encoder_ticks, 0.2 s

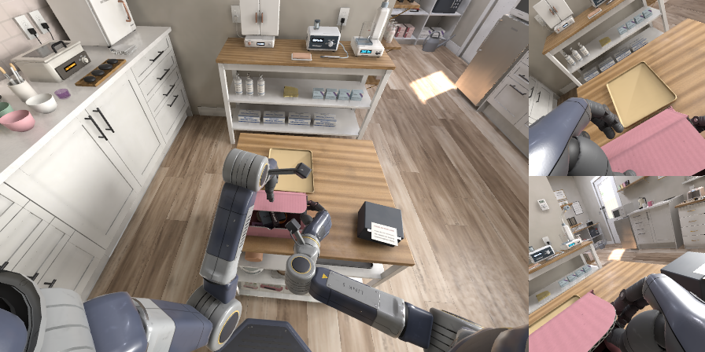R joints 56 28 -124 98 -51 -85 159, 481 -103 922, 82 28 -49, 41 -89 18, 0, tips 17 39 124, 25 56 125, 6 51 125, -10 43 56, -22 42 51. L joints -45 29 21 107 -17 -96 18, 476 8 1018, 0 -14 -99, -100 2 0, 49, tips 15 -15 125, 23 -79 125, 6 -79 126, -10 -41 66, -21 -39 60. Torso joints 654. Base. Head 4 50. Camera 110 4 1511, 64 5 -77, 7 -100 0
2690,2367,638,3164,1471,1086,3860,0,17,39,124,25,56,125,6,51,125,-10,43,56,-22,42,51,1531,2376,2285,3264,1854,960,2250,49,15,-15,125,23,-79,125,6,-79,126,-10,-41,66,-21,-39,60,654,0,0,2048,2093,2616

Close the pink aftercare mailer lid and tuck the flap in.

2690,2369,635,3163,1476,1091,3857,0,11,53,119,22,47,122,6,48,123,-10,43,56,-22,42,51,1530,2373,2286,3266,1855,963,2252,49,16,-16,124,23,-79,125,6,-78,126,-10,-41,66,-21,-39,60,654,0,0,2048,2092,2617
